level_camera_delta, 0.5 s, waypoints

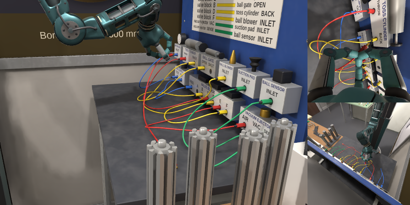R 52 191 1066, 53 75 40, 82 -35 -46, 1, tips 0 -10 137, 5 3 134, -9 5 137. Base. Camera 375, 0 34 94, 100 -1 0

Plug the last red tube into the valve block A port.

R543602479500538504510t500519484i482490482m524486476 B500500500
